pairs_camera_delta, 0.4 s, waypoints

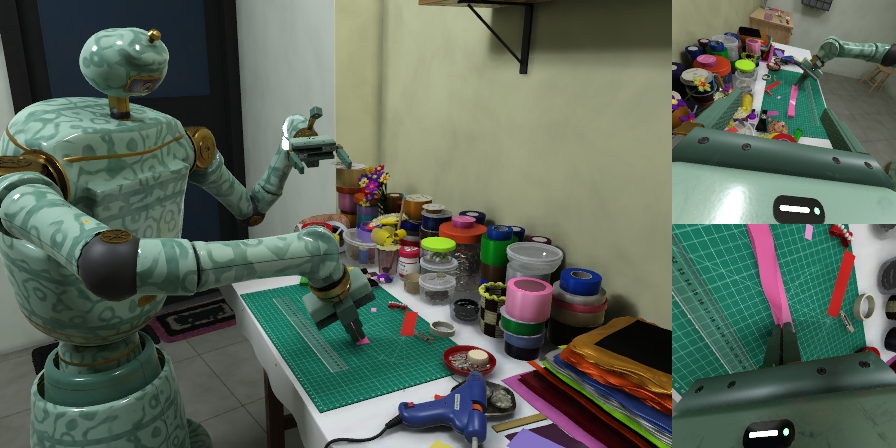R 37 196 965, 34 73 59, 87 -48 9, 2. L -27 -140 1285, 36 54 -76, -93 13 -34, 110. Camera 1252, 0 -96 -29

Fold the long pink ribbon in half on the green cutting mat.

R: position x=-6 y=-4 z=-2 rotation rx=+0.0 ry=-0.1 rz=+0.0 grip=+18 | L: position x=+0 y=+0 z=+0
